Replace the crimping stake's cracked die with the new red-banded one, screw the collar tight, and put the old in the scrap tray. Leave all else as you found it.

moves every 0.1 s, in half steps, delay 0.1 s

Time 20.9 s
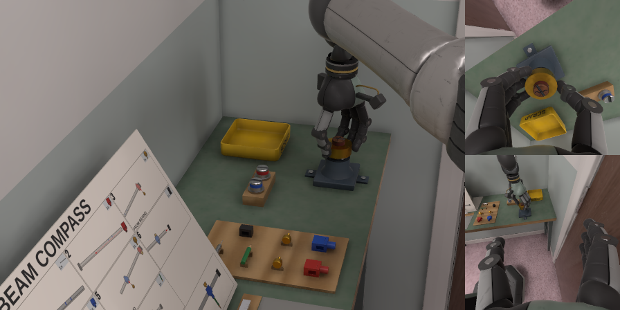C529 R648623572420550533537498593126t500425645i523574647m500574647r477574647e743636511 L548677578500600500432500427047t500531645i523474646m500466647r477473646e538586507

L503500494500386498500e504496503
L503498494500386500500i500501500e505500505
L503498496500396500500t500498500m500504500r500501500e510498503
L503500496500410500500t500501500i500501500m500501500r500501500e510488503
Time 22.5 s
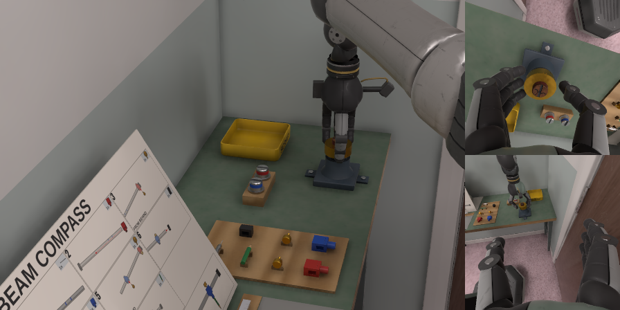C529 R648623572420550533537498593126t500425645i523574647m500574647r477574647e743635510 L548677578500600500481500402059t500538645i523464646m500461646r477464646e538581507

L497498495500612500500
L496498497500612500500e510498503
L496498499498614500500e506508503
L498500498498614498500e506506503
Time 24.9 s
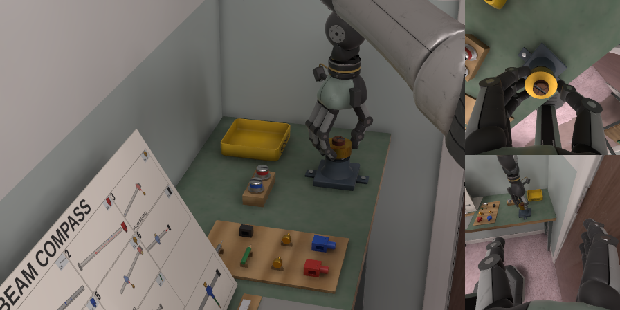C529 R648623572420550533537498593126t500425645i523574647m500574647r477574647e743635510 L549677578500600500593500538047t500530645i523472646m500466647r477473646e540577507

L496498497502418500500
L496498497502396500500t500474490i500513497m500522495r500509498
L496496497502384500500
L496496497500382500500
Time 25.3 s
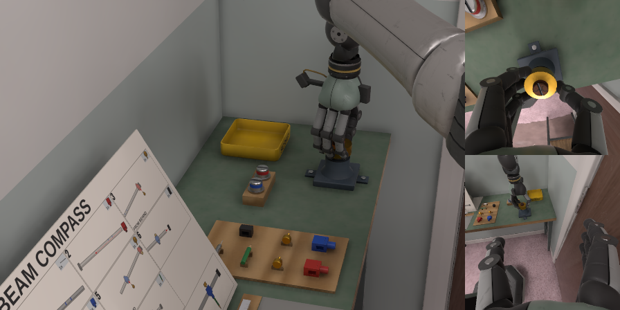C529 R648623572420550533537498593126t500425645i523574647m500574647r477574647e743635510 L549677579500600500550500586045t500529644i523474646m500466647r477477645e540581508

L496496497502384500500
L497496495502388500500e500508502
L497496493502388500500
L497496493502388500500e502504500
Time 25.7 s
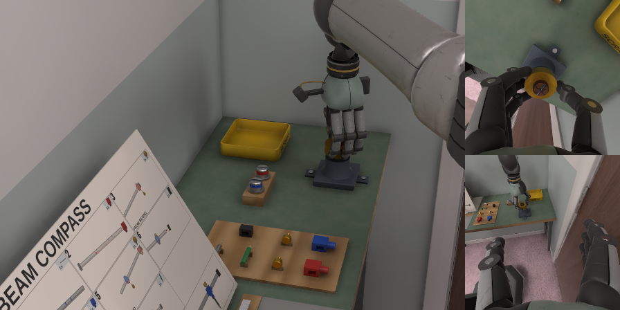C529 R648623572420550533537498593126t500425645i523574647m500574647r477574647e743635510 L548677579500600500468500595045t500529644i523475646m500467647r477477645e540585508

L497496491502386500500
L497496491502388500500e498500500
L499496492502388500500e500492500
L500496490502388500500e500498498
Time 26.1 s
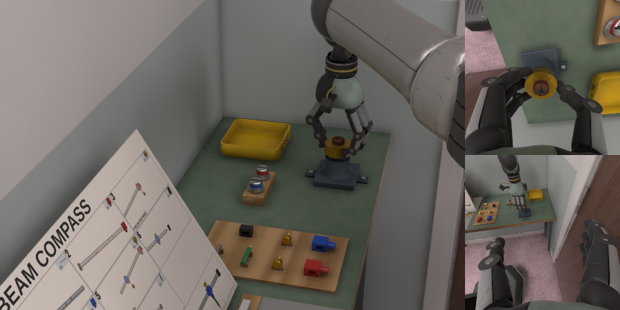C529 R648623572420550533537498593126t500425645i523574647m500574647r477574647e743635510 L548677579500600500408500540045t500529644i523475646m500467647r477477645e539586508

Re500498502 L502496490500386500500e502504500
L502496490500386500500e506500501
L503496490500388502500e506502503
L503496490500388502500e506502503
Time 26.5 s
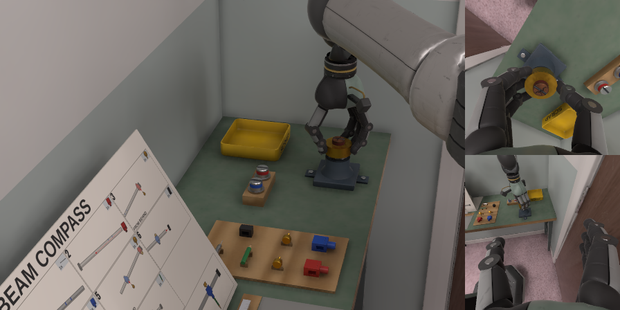C529 R648623572420550533537498593126t500425645i523574647m500574647r477574647e743636510 L547677578501600500409500458045t500529644i523475646m500467647r477477645e538586507

L505496491500388500500e502502502
L505496493500390500500e508498503
L505496493500386500500e508496503
L507496495500388502500e513500506
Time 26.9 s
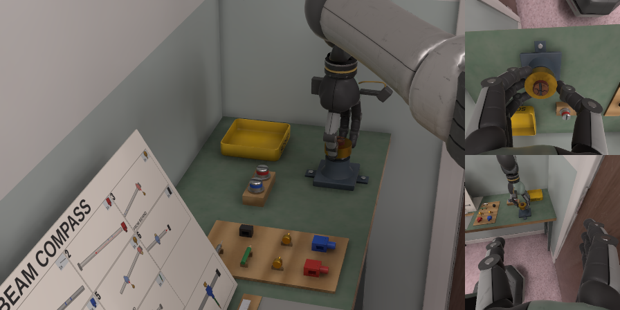C529 R648623572420550533537498593126t500425645i523574647m500574647r477574647e743635510 L547677578500600500471500404045t500529644i523475646m500467647r477477645e537585507

L507496495500390500500e512500504
L507496497500398500500e509498505
L505496497500416500500
L505492497500446500500
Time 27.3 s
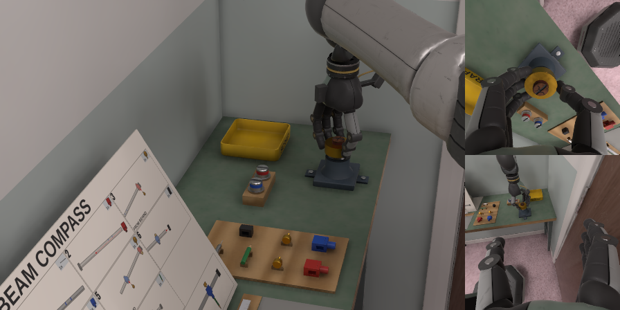C529 R648623572420550533537498593126t500425645i523574647m500574647r477574647e743635510 L548676578500600500546500411045t500529644i523475646m500467647r477477645e537585507

L503490496
L502490498
hold
hold
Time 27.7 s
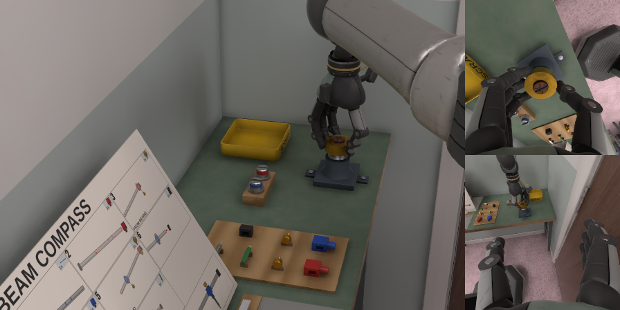C529 R648623572420550533537498593126t500425645i523574647m500574647r477574647e743635510 L548675578500600500560500420045t500529644i523474646m500466647r477477646e537585507

hold
L501478496e506482501
L501458496500504500500e506462499
L498438490500520500500e497446491
L495432481500544500500e490436484
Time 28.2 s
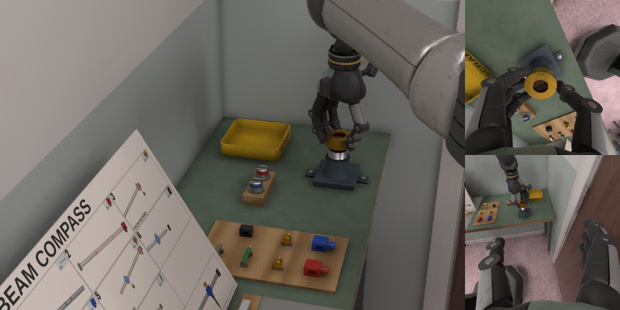C529 R648623572420550533537498593126t500425645i523574647m500574647r477574647e743635510 L549671578500600500559500419045t500529644i523474646m500466647r477477646e537581507

L492452472500572500500e485440481
L491482464498594500500e481458481
L490502462498602500500e476476482
L489506464498606498500
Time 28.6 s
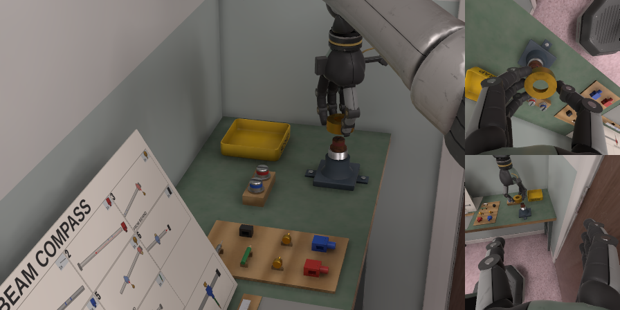C529 R648623571420550533537498593126t500425645i523574647m500574647r477574647e743635510 L548662573500600500513500401045t500529644i523474646m500466647r477477646e533569502

L491508464498610498500
L492508462498610500500
L492508462500608500500
L491508464500606498500e480486483
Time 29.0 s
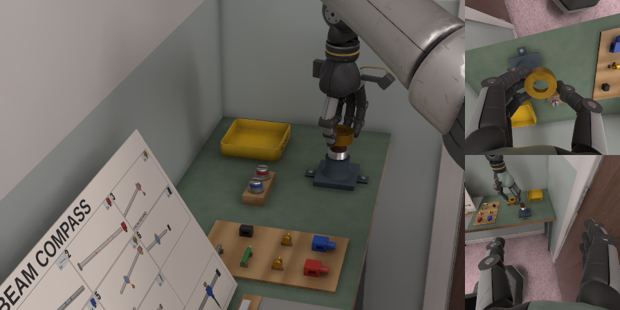C529 R648623572420550533537498593126t500425645i523574647m500574647r477574647e743635510 L546664566500600500438500422045t500529644i523474646m500466647r477477646e528564498

L491508464498608498500e478496484
L491510464498608500500e478504486
L491518464500606500500e476510488
L495530467500602498500e475518490
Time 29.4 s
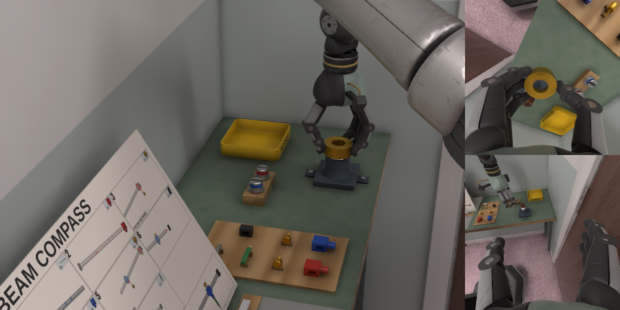C529 R648623572420550533537498593126t500425645i523574647m500574647r477574647e743635510 L544666559500600500400500490045t500529644i523474646m500466647r477477646e523562494

L496556473500580498500e480542501
L495582479500558500500e488556510
L498582490500532500500e498556516
L501566496500512500500e498558514
